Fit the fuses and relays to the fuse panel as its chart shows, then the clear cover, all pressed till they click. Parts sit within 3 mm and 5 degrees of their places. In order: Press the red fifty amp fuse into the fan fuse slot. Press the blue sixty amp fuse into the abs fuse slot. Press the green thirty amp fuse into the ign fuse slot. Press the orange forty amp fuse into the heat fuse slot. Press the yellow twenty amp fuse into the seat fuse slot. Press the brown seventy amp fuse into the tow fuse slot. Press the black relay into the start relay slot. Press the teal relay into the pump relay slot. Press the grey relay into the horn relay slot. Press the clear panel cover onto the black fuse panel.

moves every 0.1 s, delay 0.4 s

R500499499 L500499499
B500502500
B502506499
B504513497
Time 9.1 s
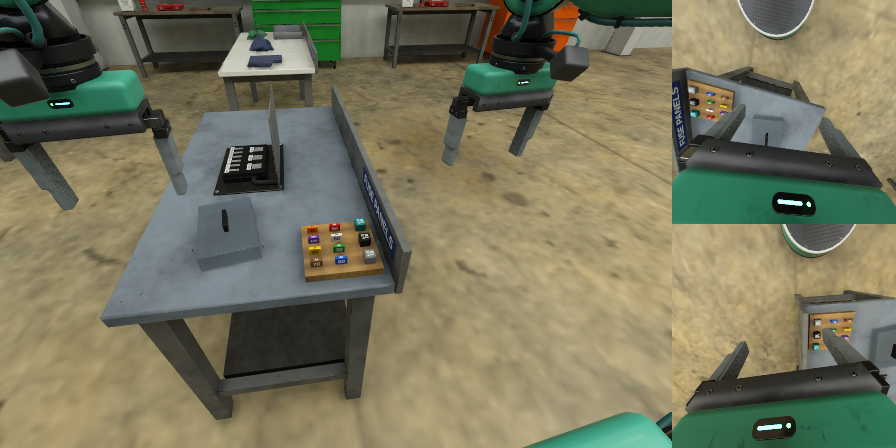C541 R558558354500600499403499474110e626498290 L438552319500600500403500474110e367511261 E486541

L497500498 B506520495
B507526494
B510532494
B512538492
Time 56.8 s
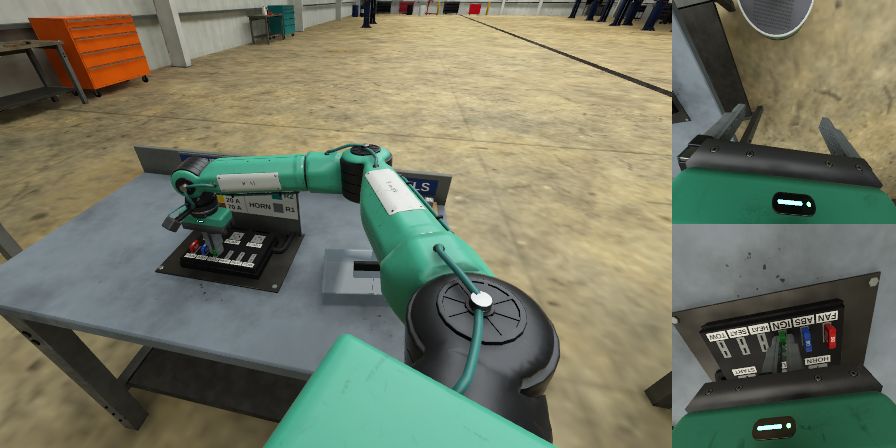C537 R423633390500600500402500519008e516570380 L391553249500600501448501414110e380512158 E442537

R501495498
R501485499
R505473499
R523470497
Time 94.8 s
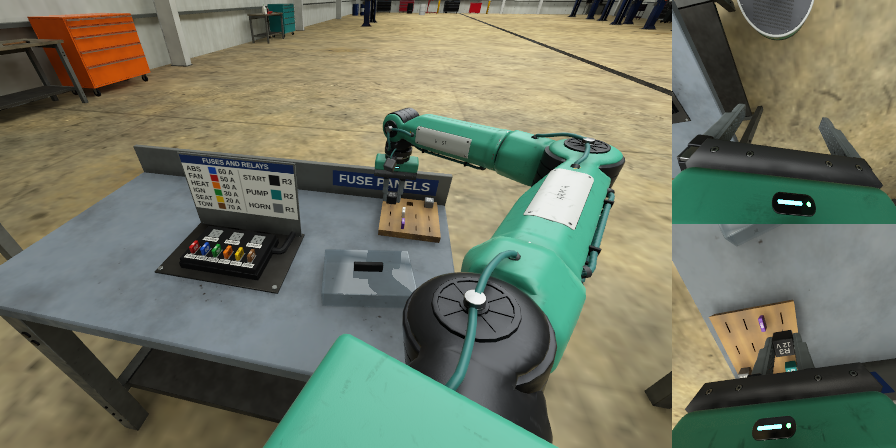C537 R540618430501600501402501519027e597557355 L391553248500600500448500414110e380512157 E442537

R463499457
R459499461e485505514
R455499467e478508520
R451499476e469509525
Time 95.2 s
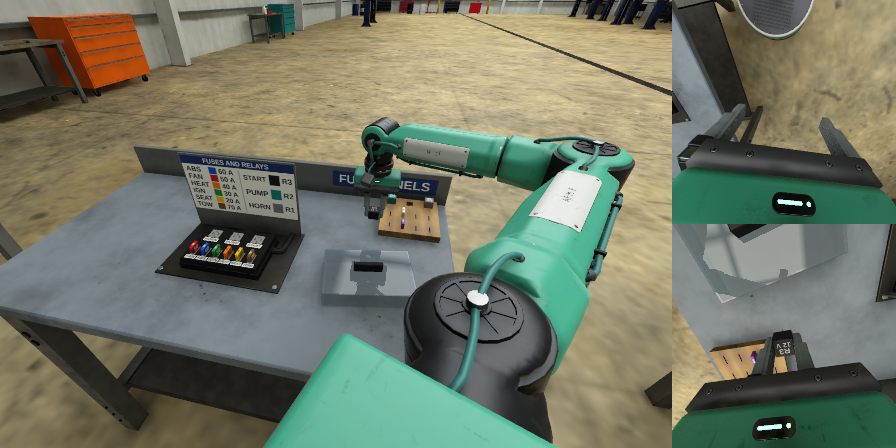C537 R524618409501600501402501519027e599557354 L391553248500600500448500414110e380512157 E442537

R447499485
R446499495
R446498504
R447498512
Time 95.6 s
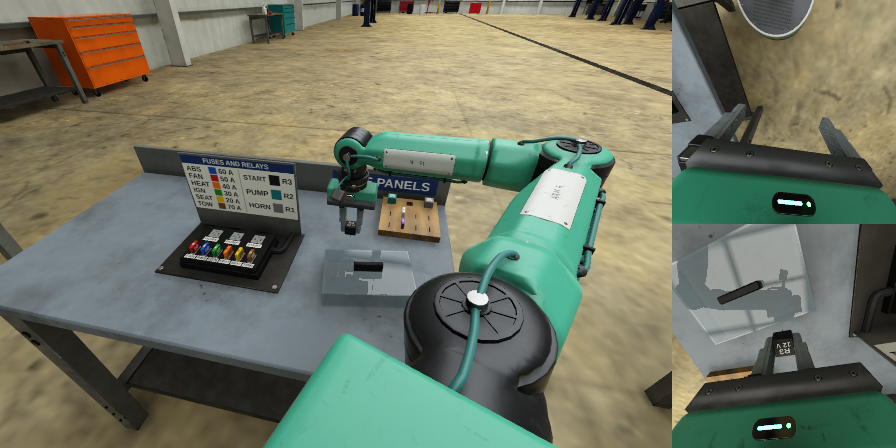C537 R507618394501600500402501519027e594558358 L391553248500600500448500414110e380512157 E442537

R448499516
R449499518
R448500519
R449502518e446505513
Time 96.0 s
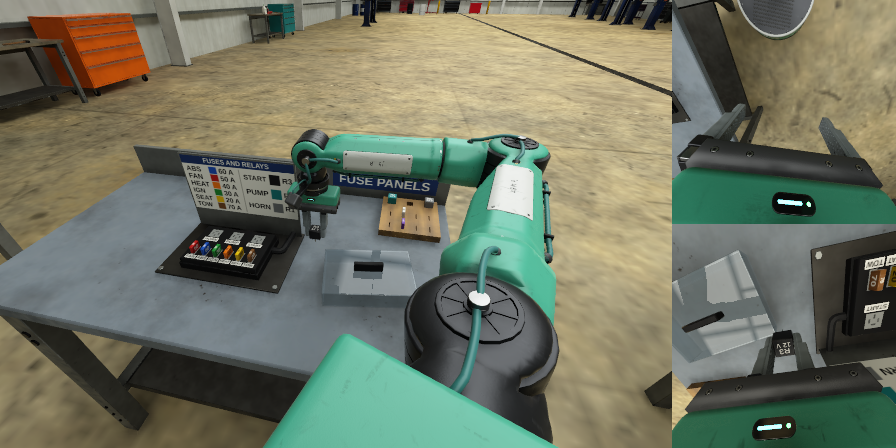C537 R485618391501600500402501519027e576561370 L391553248500600500448500414110e381512157 E442537

R453506517e450504509
R464511513e459503506
R476515509
R489515504
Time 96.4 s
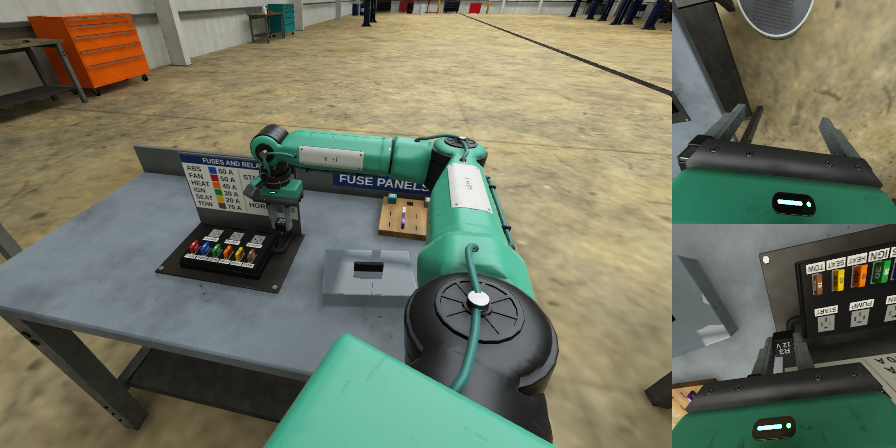C537 R463619398501600499402501519027e554565378 L391553248500600500448500414110e381512157 E442537

R498513501
R501511499
R501507499
hold
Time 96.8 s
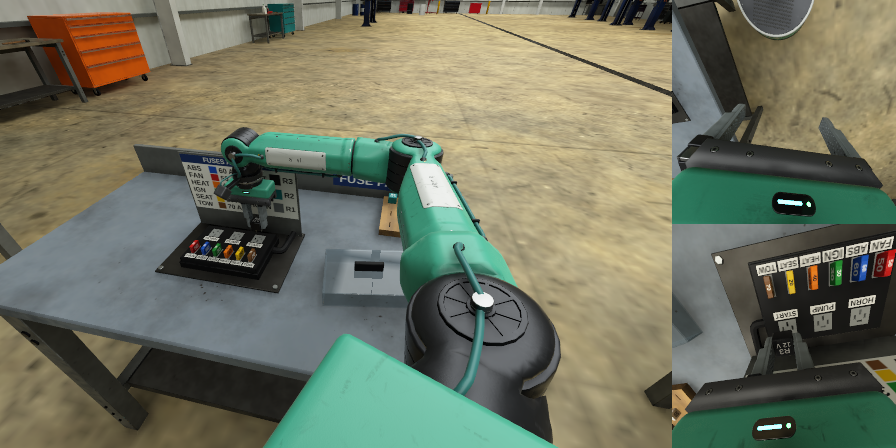C537 R447623404501600500402501519027e538566380 L392553248500600500448500414110e381512157 E442537

hold
hold
hold
hold
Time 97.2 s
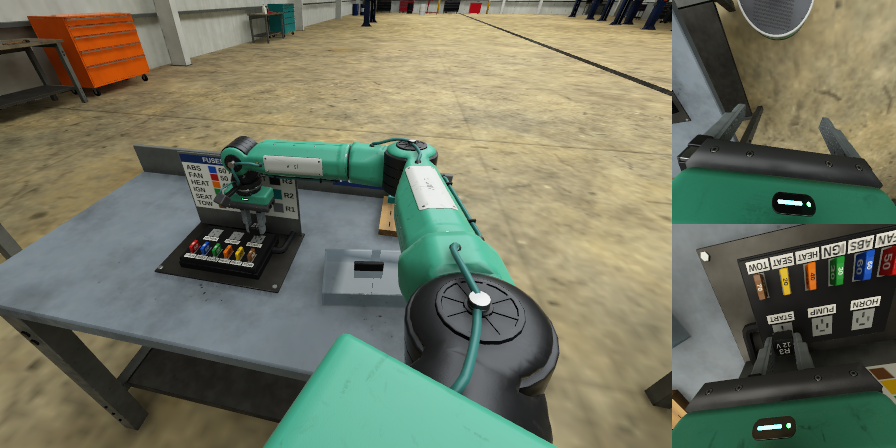C537 R446628404500600500402500519027e537568380 L392552248500600500448500414110e381512157 E442537

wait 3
R501502498
R501505498
R501509498
R500510498
R500512498
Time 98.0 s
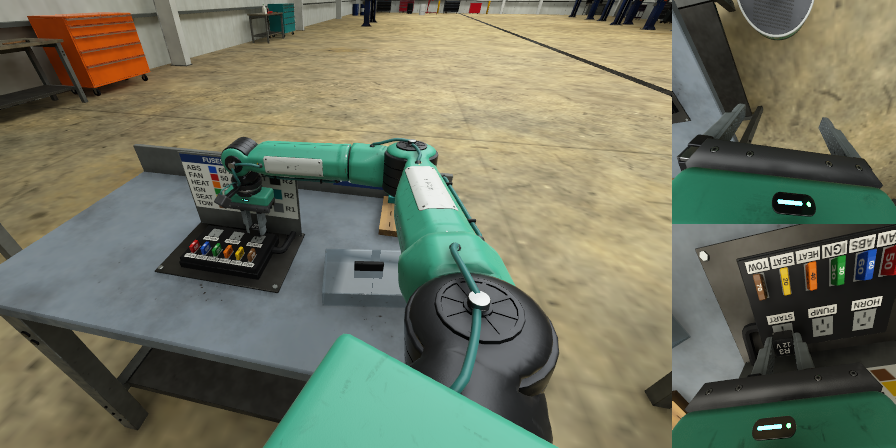C537 R447628404500600500402500519027e537568380 L392553248500600500448500414110e381512157 E442537

R501515498
R501518498
R501522498
R501520498
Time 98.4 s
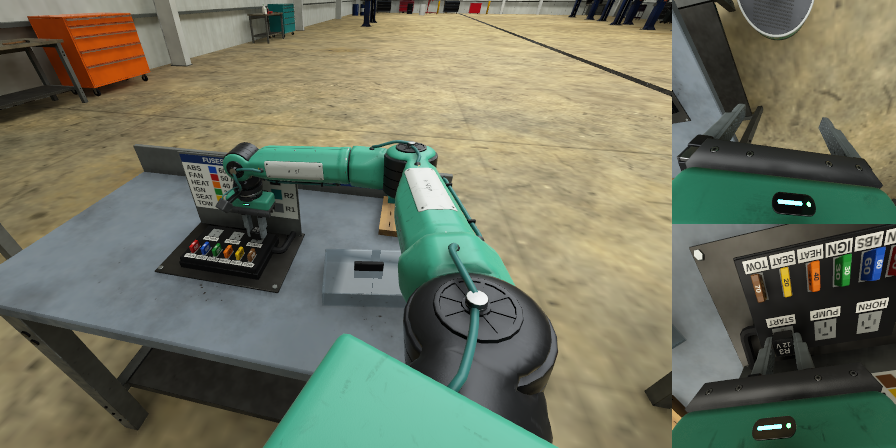C537 R447631404500600500402500519027e537569380 L392553248500600500448500414110e381512157 E442537

hold
hold
R501509498
R501501498499500500510
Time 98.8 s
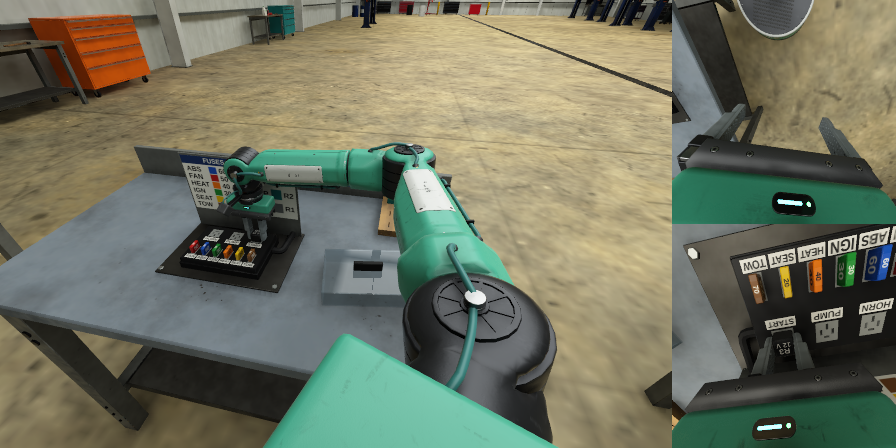C537 R446634405500600501402500519027e536570381 L391553249500600501448501414110e380512158 E442537

R501499498
R501498498
hold
R501494498
R501484498
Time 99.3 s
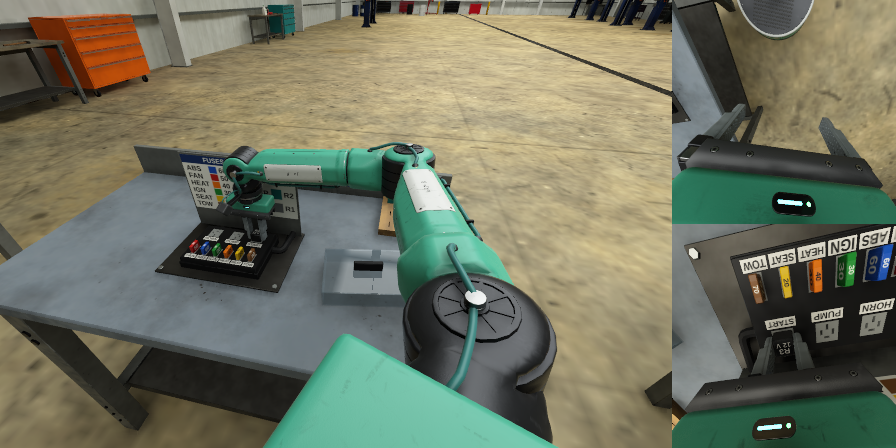C537 R446633404501600500402500519033e536569381 L391553248500600500448500414110e381512157 E442537

R505474497
R521471491
R538475485
R549483481
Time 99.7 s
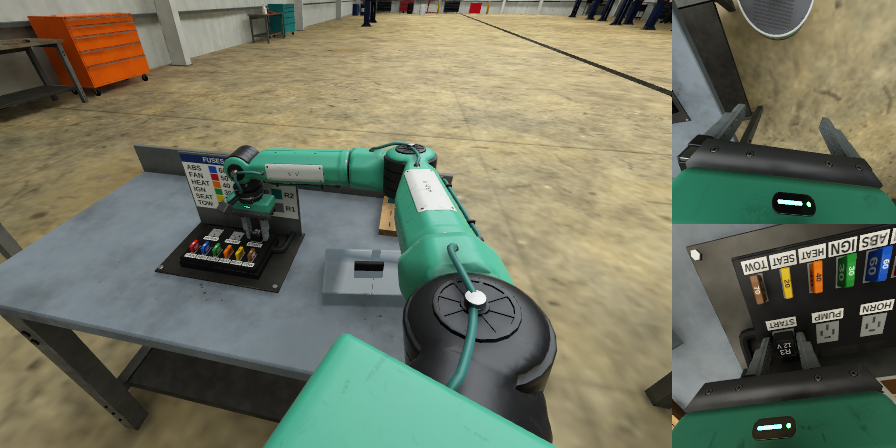C537 R447633404500600500402500519037e537569380 L392552248500600501448500414110e381512157 E442537

R552491480
R553498479
R553500479
R554499481
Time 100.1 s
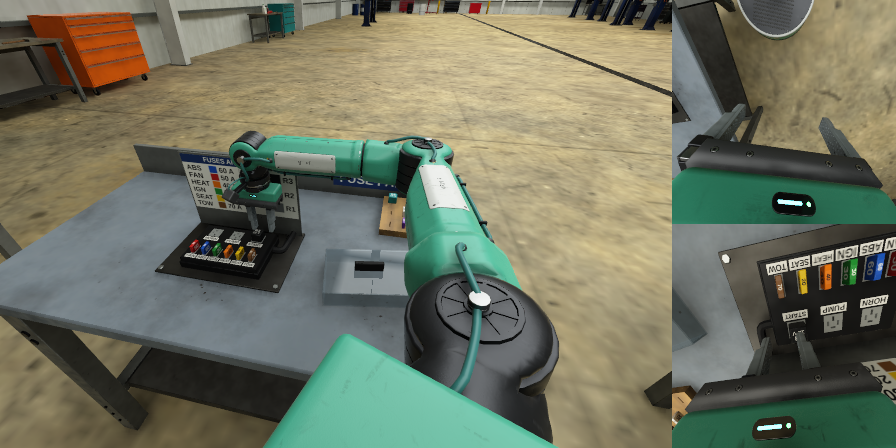C537 R453624402500600500402500519037e547566379 L392553248500600500448500414110e381512157 E442537

R554499484500500499503
R554499492
R555500502
R552499515
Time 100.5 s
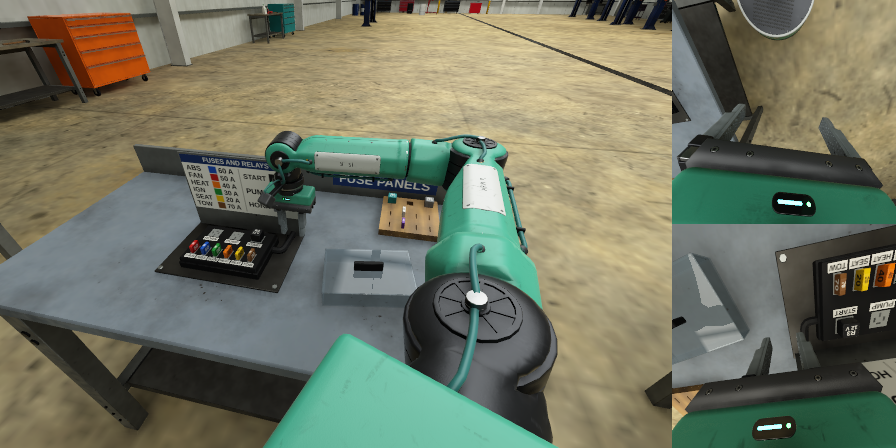C537 R476621394500600500402500519037e568563374 L392553248500600500448500414110e381512157 E442537

R547499526499500500503
R541499536e516500488
R535499542e506502495
R531499546e499501501
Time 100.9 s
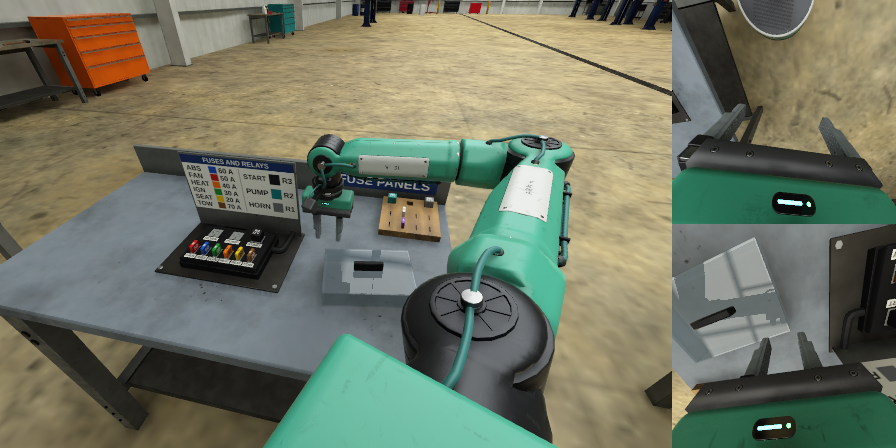C537 R499621391500600500402500519040e588559363 L391553248500600500448500414110e381512157 E442537

R529500548e494500505
R527499547e492503507
R528498548501500500503
R528498548
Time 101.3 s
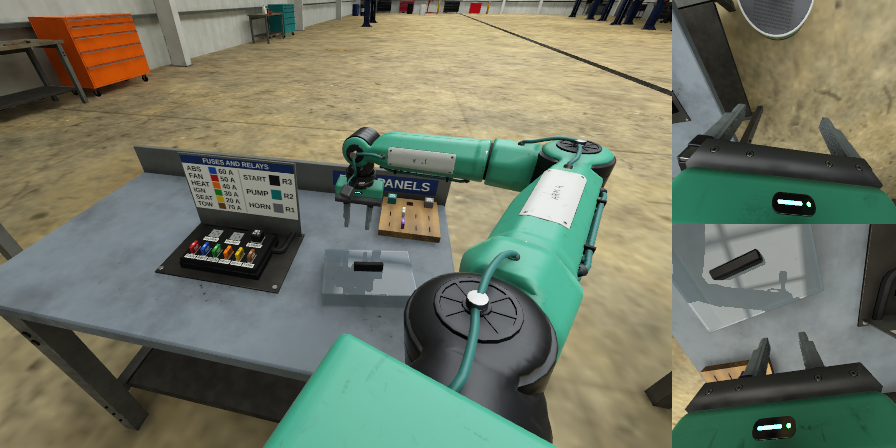C537 R516621405500600499402500519043e595558357 L391553248500600500448500414110e380512157 E442537

R528498548
R528499548
R527501547
R527504547
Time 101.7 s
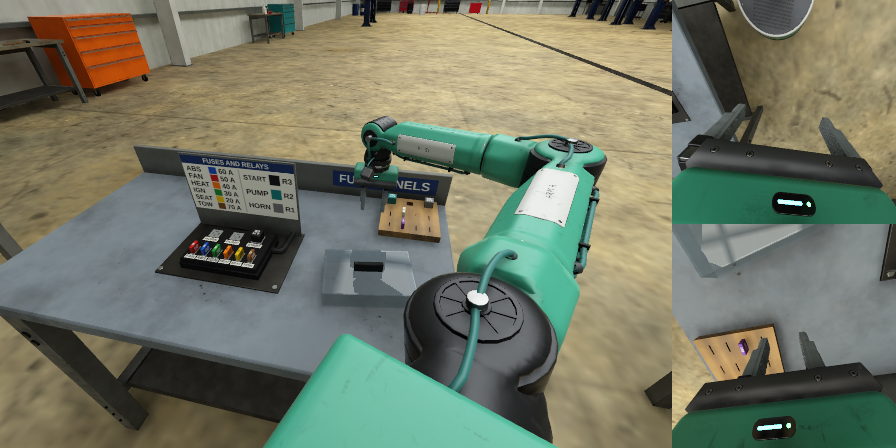C537 R528621425500600499402500519046e593558359 L391553248500600500448500414110e380512157 E442537

R525508544
R517514531
R509517516
R503511505
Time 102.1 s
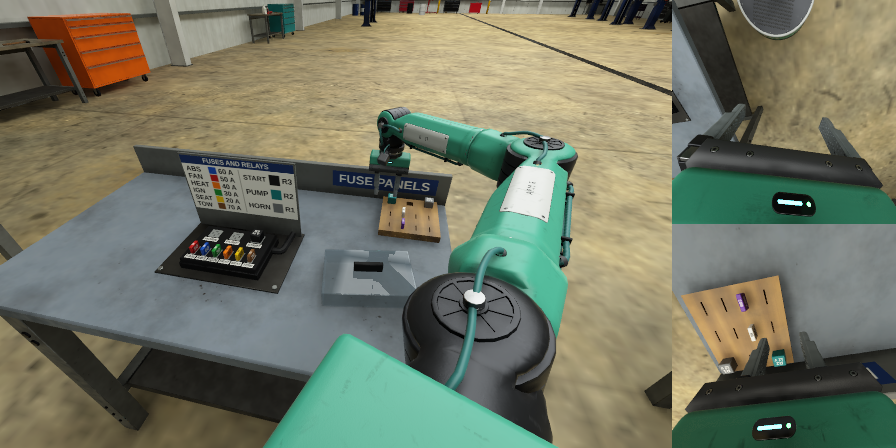C537 R539621446499600499402500519046e585560365 L391553248500600501448500414110e380512157 E442537

R501503500501500499500
hold
hold
hold
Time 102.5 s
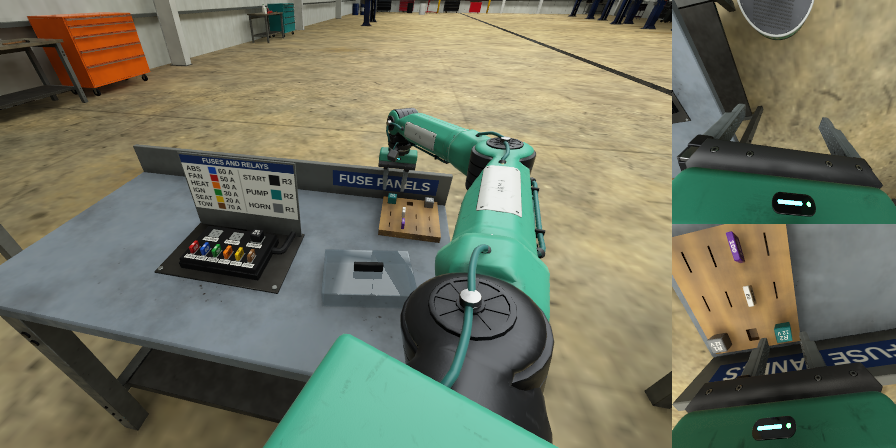C537 R547627459499600499402500519046e574563370 L391553248500600500448500414110e381512156 E442537

hold
hold
R499498499
hold
hold
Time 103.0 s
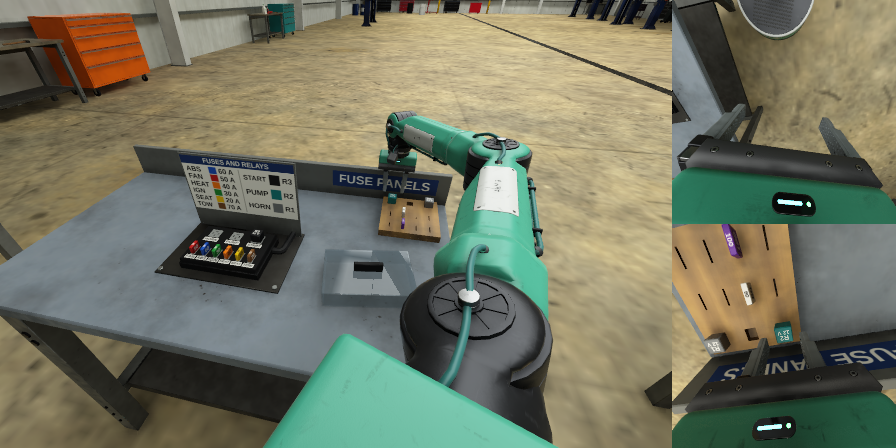C537 R547628460500600500402500519046e574563371 L391553248500600500448500414110e380512156 E442537

hold
R501507498
R502514497
R501517498
R501515498
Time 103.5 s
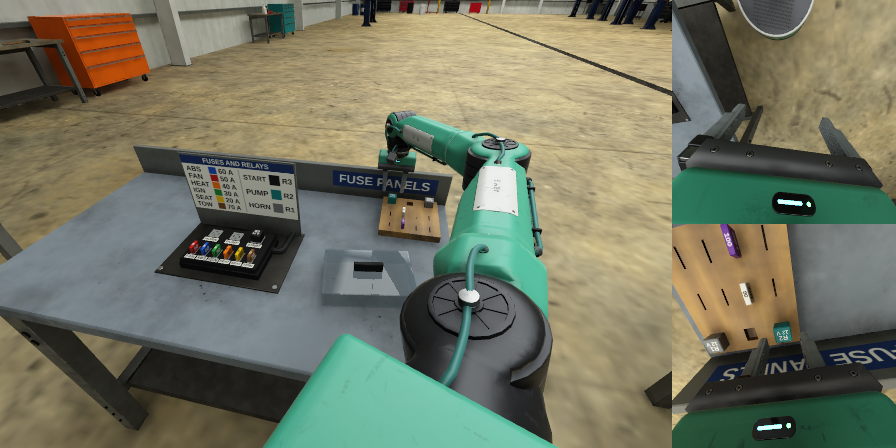C537 R546628460500600500402500519046e574563371 L391553248500600500448500414110e380512156 E442537

R500512498
R500509498
R500505499
hold
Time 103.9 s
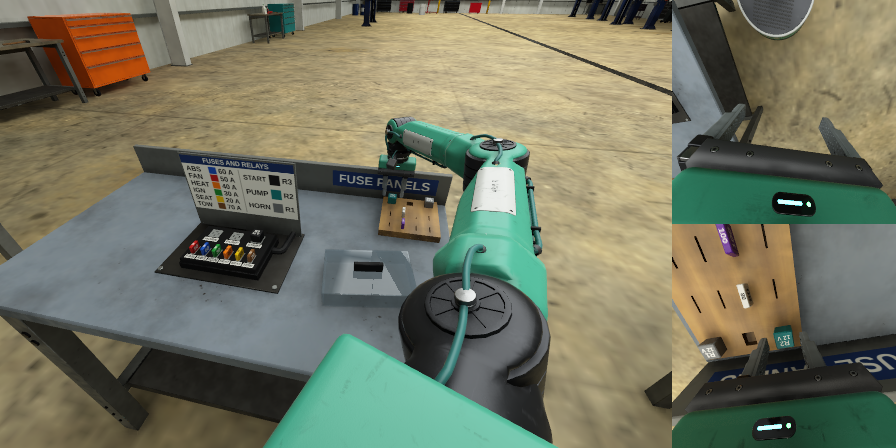C537 R547633460500600500402501519046e573564371 L391553248500600500448500414110e380512156 E442537

hold
R500498498500500500460
R500498498500500500460
R500498499501500500460
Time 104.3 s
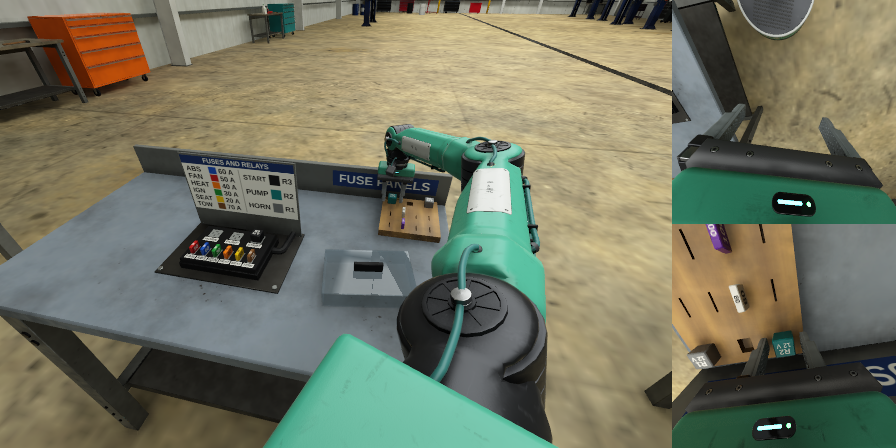C537 R547638460500600500402500519046e572564371 L391553248500600500448500414110e380512156 E442537

R500498499501500500473
hold
hold
hold
